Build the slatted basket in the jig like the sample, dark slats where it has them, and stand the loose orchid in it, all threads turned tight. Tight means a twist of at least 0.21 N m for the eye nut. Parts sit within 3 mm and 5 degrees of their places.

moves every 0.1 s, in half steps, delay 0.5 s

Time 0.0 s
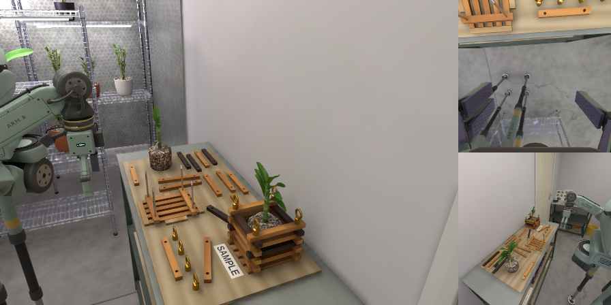C524 R413603422500600500533500406120e345584381

hold
R494500515e507504498
R486500537
R475500572e521496501
R463500604e541492505
R459500615e555492506
R461500609e567490510
R470500585e562492510
R480500559e545494510
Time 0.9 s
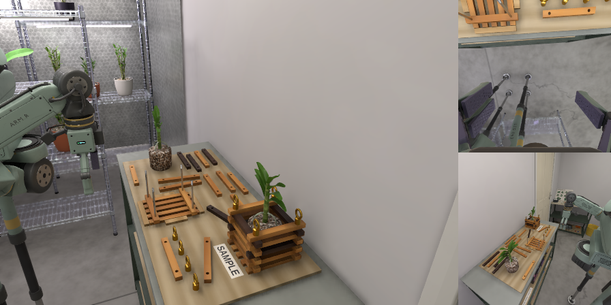C524 R412603427500600500533500406120e346584381

R489500534
hold
hold
hold
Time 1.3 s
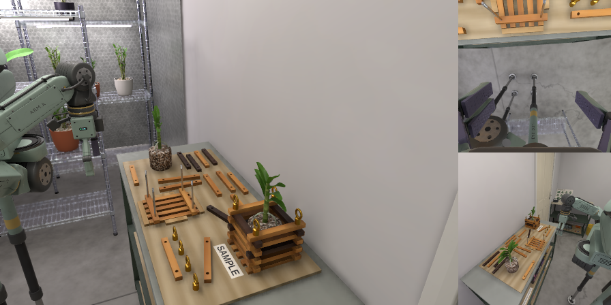C524 R404603449501600499533499406120e356582383

hold
Re525518496
Re544532495
Re542530496
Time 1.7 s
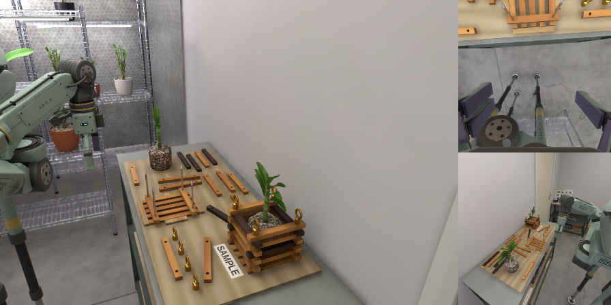C524 R402603455500600500533500406120e362581385

hold
hold
hold
B501496501
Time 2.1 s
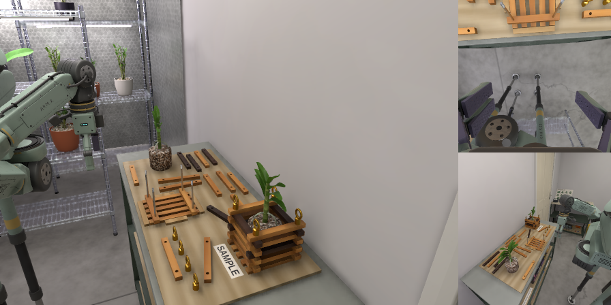C524 R402603455500600500533500406120e363582384

B503489503
B506480506
B509473508
B511466510
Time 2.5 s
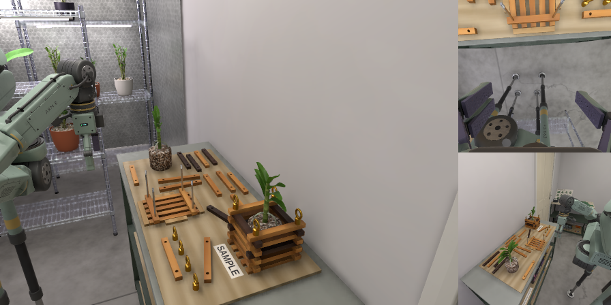C524 R402603455500600500533500406120e369586384

B512462511
B512460511
B512461511
B512463510
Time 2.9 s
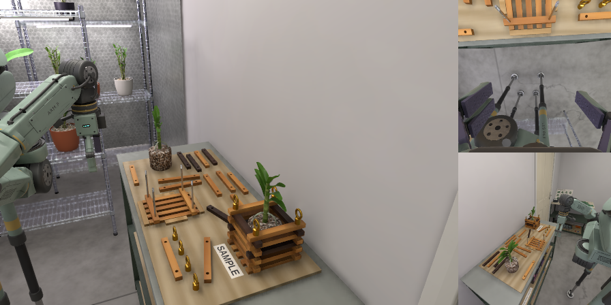C524 R405603452500600500534500406120e371586381

B510468509
B508475507
B506483506
B503491503
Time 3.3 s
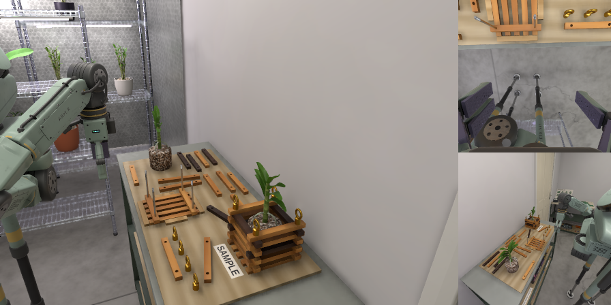C524 R415603442500600500537500407120e383586371

hold
hold
hold
hold
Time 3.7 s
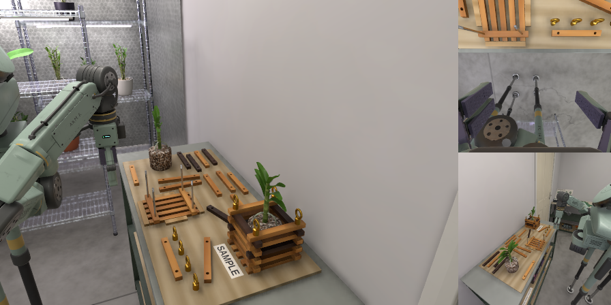C524 R423603435500600500539500408120e393586362

hold
R499498502500500500460
R502494507500500500460e494486504
R504490518500500500460e500476511
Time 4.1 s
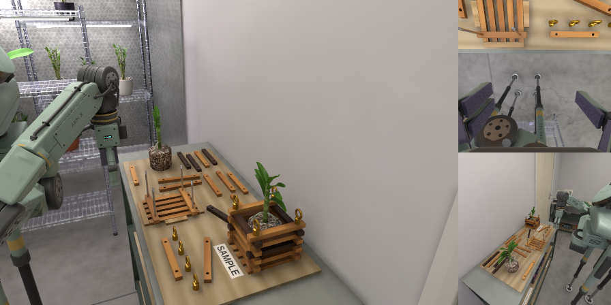C524 R423603434500600500540500408120e395586361

R511490551500500500460e550478532
R520492584500500500460e601484555
R525498605500500500460e615480571
R524504607500500500460e602480576
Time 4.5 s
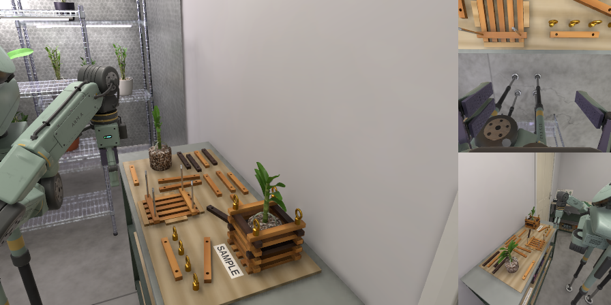C524 R424603435500600500540500408118e395585361

R520510595501500498460e577480569
R518516577501500498460e562492557
R510514547503500499467e539502534
R503510520
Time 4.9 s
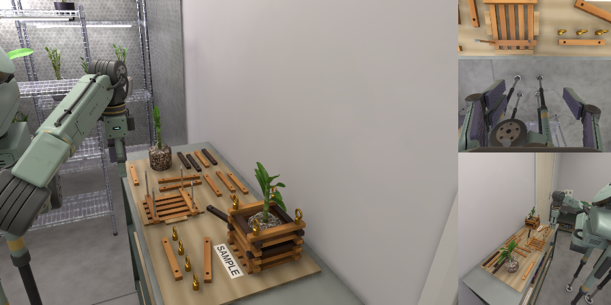C524 R426601447500600500540500408085e405581367

R501506503
R501502498500500500500
hold
hold
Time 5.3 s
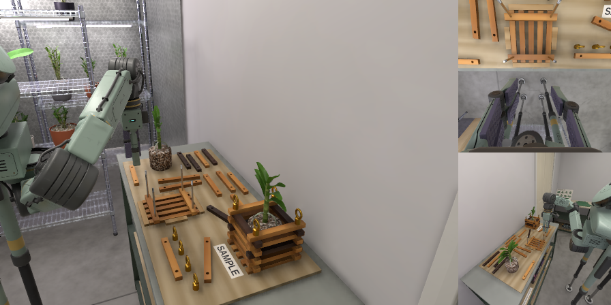C524 R430603465500600499540499408049e422577381

R504500508
R508506520
R518526549500502500500
R529546577500504500500
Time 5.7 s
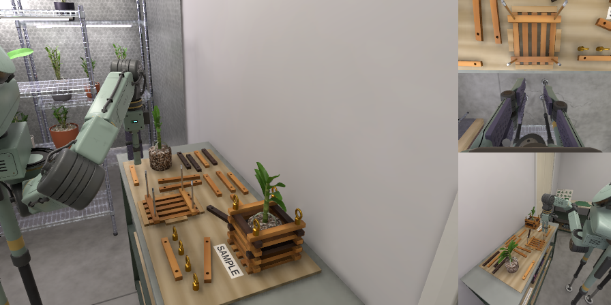C524 R431604466500600500540500408030e424578383

R535560594500504500500
R537564595501504498500e567518578
R535564594503504499500e566528580
R534568596503506499500e557526581
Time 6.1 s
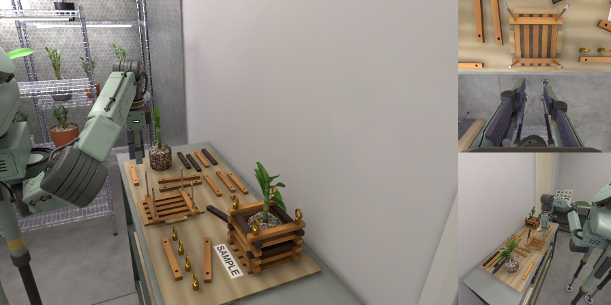C524 R432605468500600500539500408030e425577384

R535568594503506499500e553534582
R534568592503506499500e556550585
R535572590
R533572589501504498500
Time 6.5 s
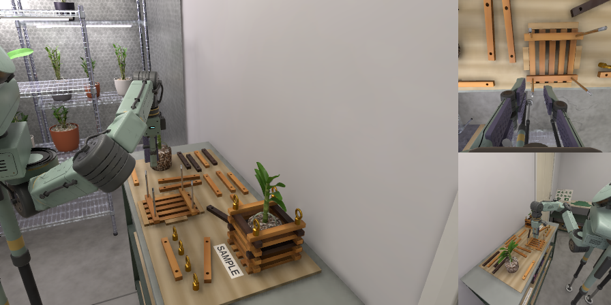C524 R439617487500600499537499407030e435577398

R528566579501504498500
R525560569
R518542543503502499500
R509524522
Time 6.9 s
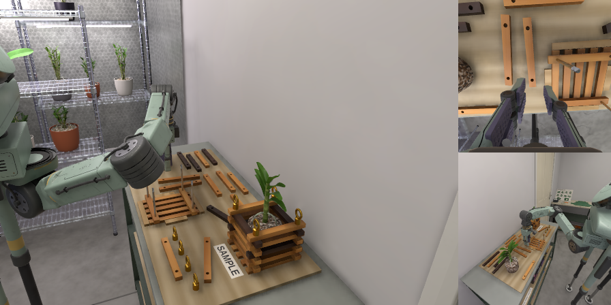C524 R446631506500600500533500406030e447584415

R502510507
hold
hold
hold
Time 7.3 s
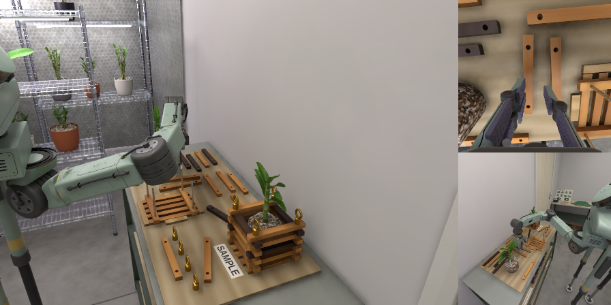C524 R451644521500600499531499405030e453591430

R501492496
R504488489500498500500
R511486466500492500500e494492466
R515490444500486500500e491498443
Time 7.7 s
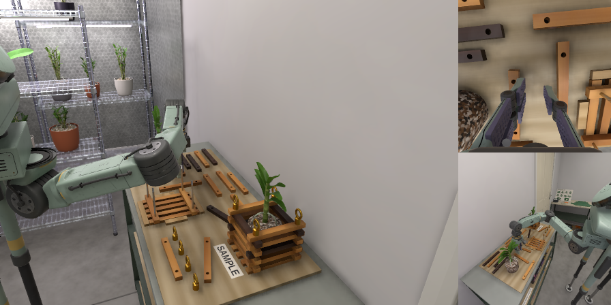C524 R452646522500600500531500405030e454593433

R516498440500486500500e492506441
R511510453499488502500e495512456
R507514475
R504510491
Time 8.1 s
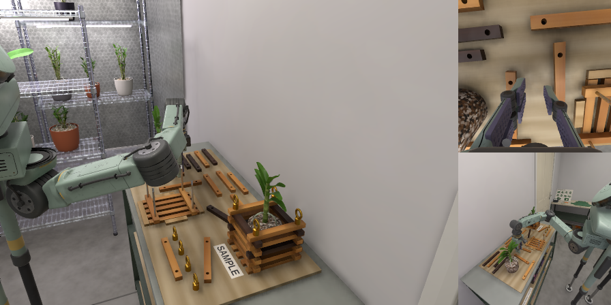C524 R452644521500600500532500405030e453592432

R501506498
hold
hold
hold
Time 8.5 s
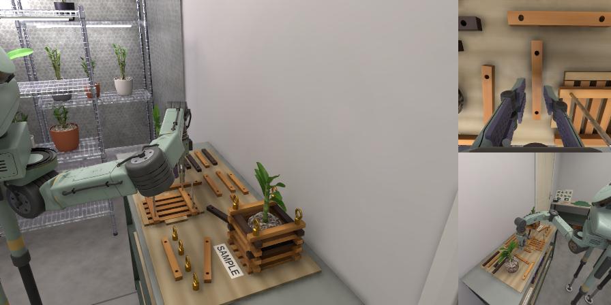C524 R455644510500600500540500408030e452593421

R500506500
R499514502
R499522502
R500524500
R500520500
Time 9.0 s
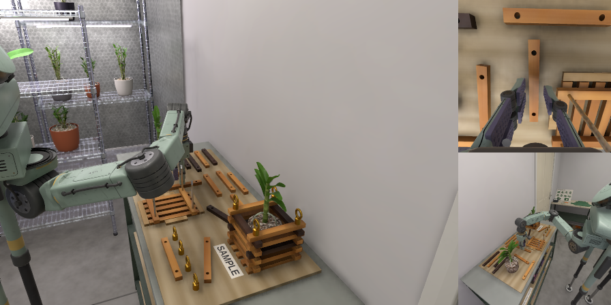C524 R455645510500600500540500408030e452594420

R500514500
hold
hold
hold
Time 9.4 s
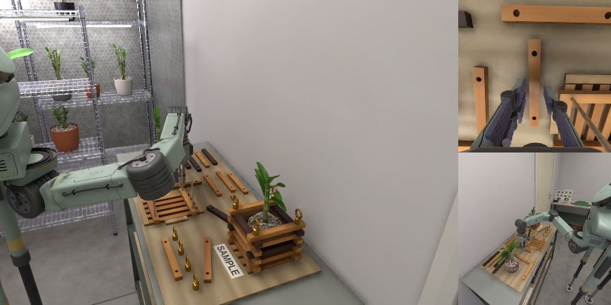C524 R455649510500600500540500408030e452595420

R500500500500500500480
hold
hold
hold
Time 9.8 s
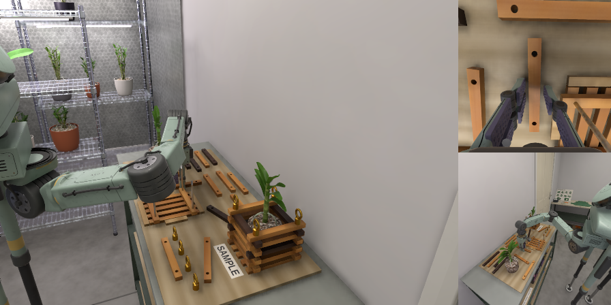C524 R455651510500600500540500408030e453597420

hold
hold
R500490500
R500472500
R499440497
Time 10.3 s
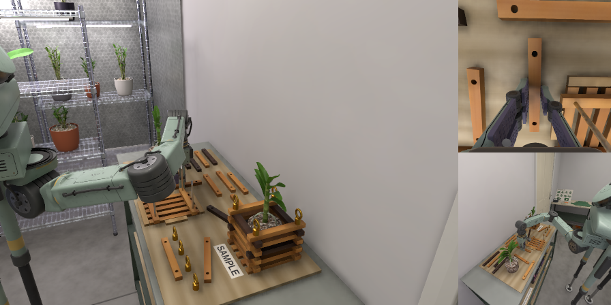C524 R455651510500600500540500408018e453597420

R496408492e484454496
R492386482e478442492
R485384471e474444484
R477398453
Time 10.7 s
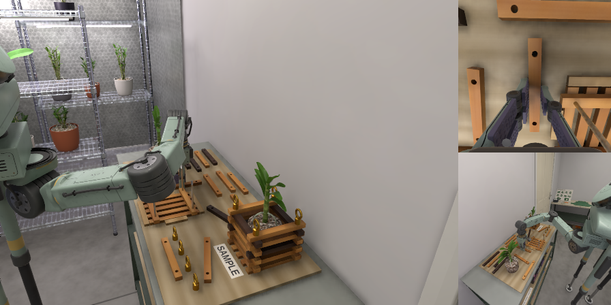C524 R455651510500600500540500408017e453597420

R468416432
R463446422
R465482427
R475508446497502501500
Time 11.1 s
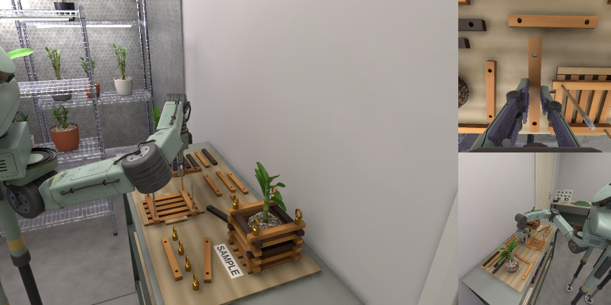C524 R455634508500600500540500408017e450589419

R487514472
R495510490
hold
hold
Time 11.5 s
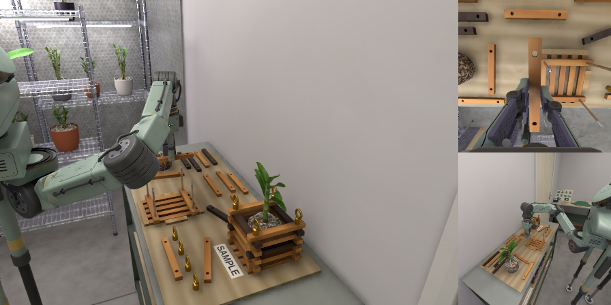C524 R449616496501600501540500408017e444582409

hold
R499504502
R501506503
R501510503e499500497
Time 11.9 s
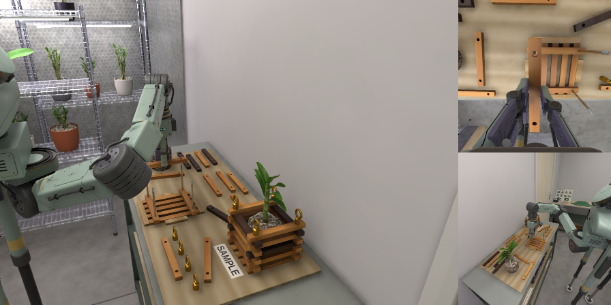C524 R445618489500600500540500408017e442584403

R500512500502500501500e498500495
R500514500
R500516500
R500538500
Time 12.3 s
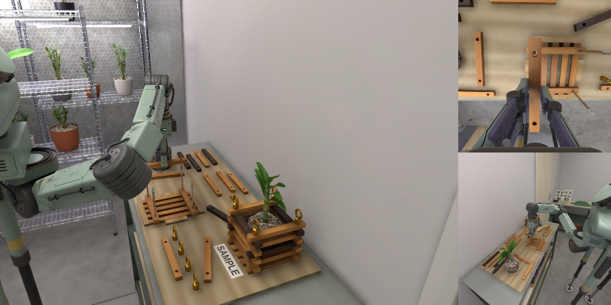C524 R445618489500600500540500408017e442584403

R500560500
R500572500
R500572500
R500572500e505528491
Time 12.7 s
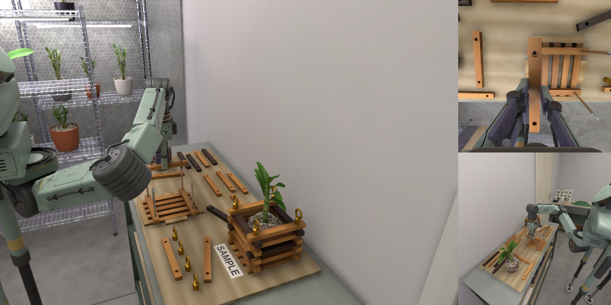C524 R445621489500600500540500408017e442584402

R500570500
R500548500
R500524500
hold
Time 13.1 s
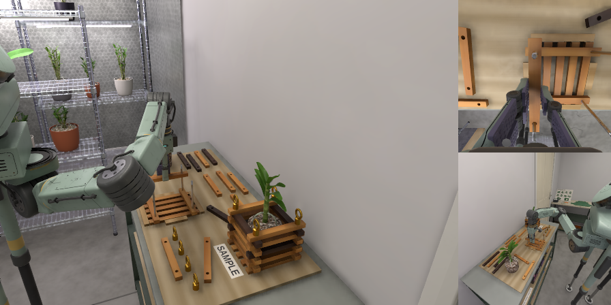C524 R445633489500600500539500408017e444590401

hold
hold
R500500500500500500513
hold
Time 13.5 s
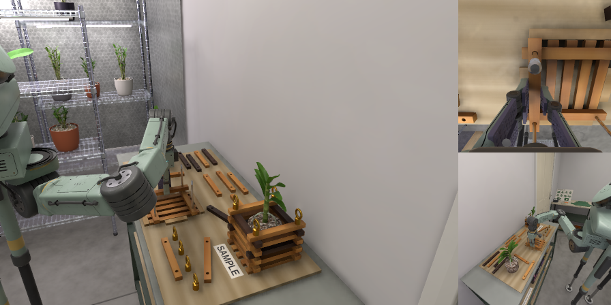C524 R445645489500600500540500408017e445596399

hold
hold
hold
hold
R500490500
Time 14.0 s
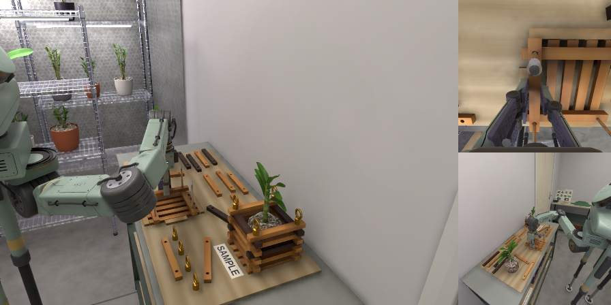C524 R445645489500600500540500408020e445596399

R500470500
R507448488
R520434465
R533438440e468486454
R546452417e457490439
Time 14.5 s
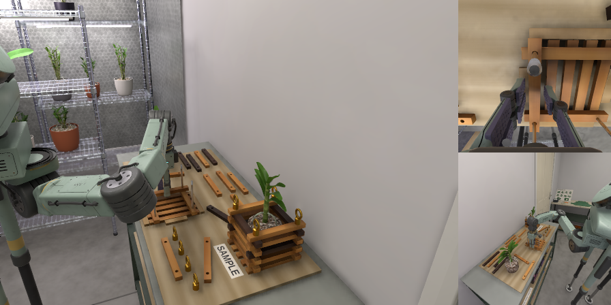C524 R445645489500600500540500408030e445596399

R553470404498490499500e446488428
R556486397498474499500e445500430
R556496397498456499500e444502434
R558504396500442500500e443504440
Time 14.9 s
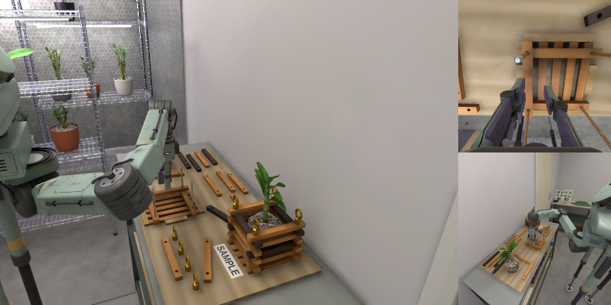C524 R448634484500600501540501408030e443593397

R558510396500434500500e447502448
R558516396498430499500e449504453
R558520398498430499500e454498464
R558524398498430499500e459504467
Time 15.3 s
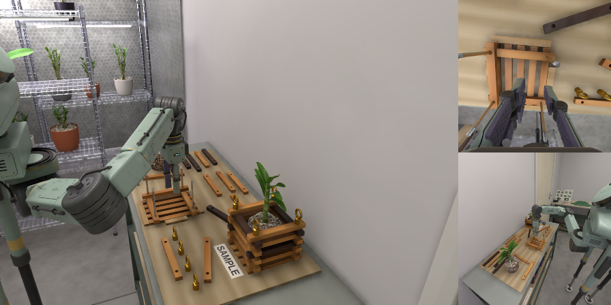C524 R458629465500600500550500413030e433592384

R554530401499430497500e470518472
R554538403499430497500e471518474
R551544410498438499500e479516482
R540546427498454499500e490526486
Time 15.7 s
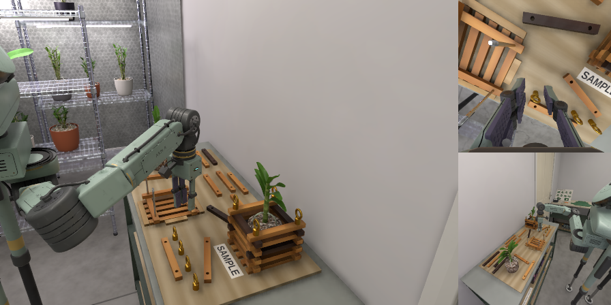C524 R470631444499600501583501444030e422593372

R528542453500470500500e496532488
R515530478501486498500e498520493
R504516495
hold
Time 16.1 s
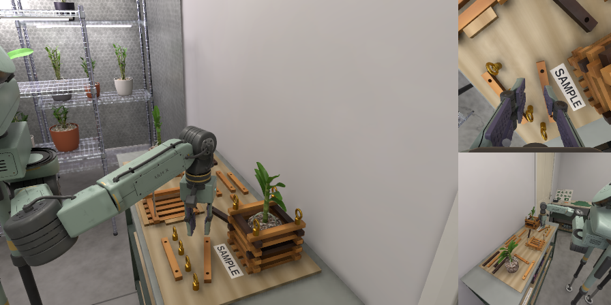C524 R481638423500600500599501490030e415596366

R500502500498500499500
R502500501
hold
R499502502
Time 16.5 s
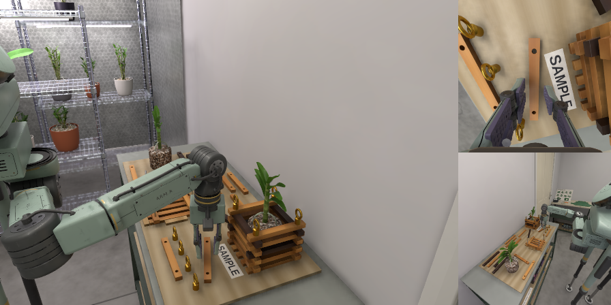C524 R486645414500600501600500508030e413601364

R499510504
R499518504
R499524504
R499522502
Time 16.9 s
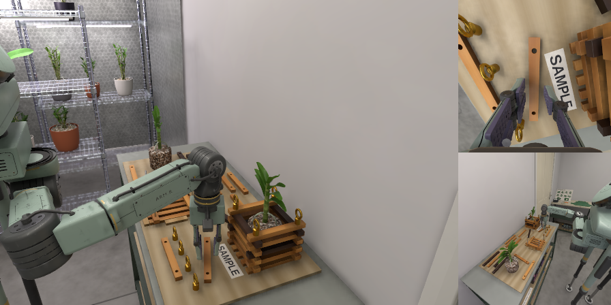C524 R486646414500600500600500508030e413601364

R500518500
R501510498500502500500
hold
hold
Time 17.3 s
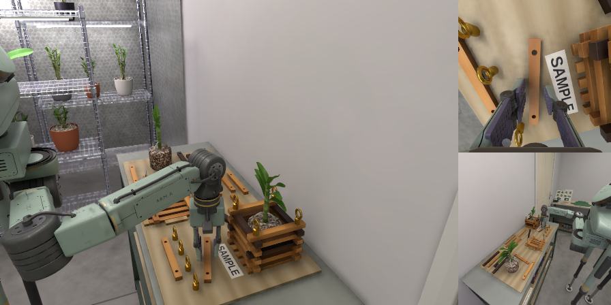C524 R486648415500600500600500508030e414602364

hold
R500500500500500500479
hold
hold
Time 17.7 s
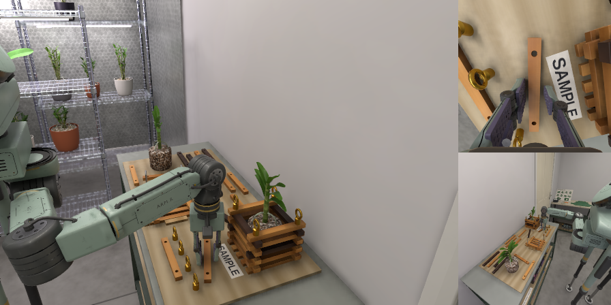C524 R486651415500600500600500507030e414604363

hold
hold
hold
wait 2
R499488502
